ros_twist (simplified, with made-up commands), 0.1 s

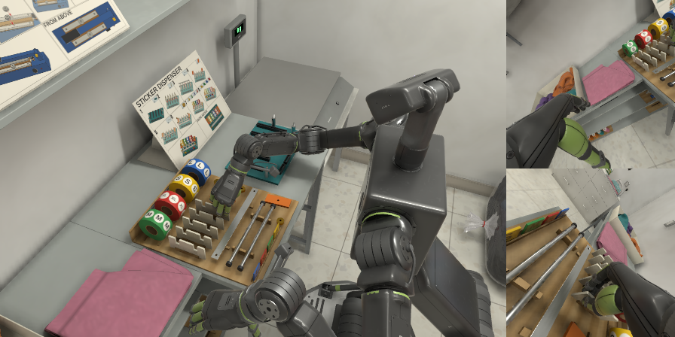R 490 11 834, 26 -2 -97, 9 100 0, 2, tips 15 37 125, 24 55 126, 7 55 126, -10 40 66, -21 39 60. L 311 439 1019, -1 0 -100, -100 0 1, 96, tips 15 12 123, 21 -106 124, 4 -106 125, -13 -107 122, -28 -104 102. Base. Camera 147 783 1792, 23 -70 -68, -95 -31 0

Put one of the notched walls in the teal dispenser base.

right_twist: {linear: {x: 0.000, y: 0.000, z: 0.000}, angular: {x: 0.00, y: 0.00, z: 0.00}}
right_gripper: {position: 0.000}
right_thumb: {thumb_x: -0.001, thumb_y: 0.048, thumb_z: -0.015}
right_index: {index_x: -0.007, index_y: -0.013, index_z: -0.006}
right_middle: {middle_x: 0.001, middle_y: -0.022, middle_z: -0.006}
right_ring: {ring_x: 0.000, ring_y: 0.000, ring_z: -0.017}
right_little: {little_x: 0.000, little_y: 0.000, little_z: 0.000}
left_twist: {linear: {x: 0.000, y: 0.000, z: 0.000}, angular: {x: 0.00, y: 0.00, z: 0.00}}
left_gripper: {position: 0.096}
left_thumb: {thumb_x: 0.000, thumb_y: 0.000, thumb_z: 0.000}
left_index: {index_x: 0.000, index_y: 0.000, index_z: 0.000}
left_middle: {middle_x: 0.000, middle_y: 0.000, middle_z: 0.000}
left_ring: {ring_x: 0.000, ring_y: 0.000, ring_z: 0.000}
left_little: {little_x: 0.000, little_y: 0.000, little_z: 0.000}
cmd_vel: {linear: {x: 0.000, y: 0.000}, angular: {z: 0.00}}
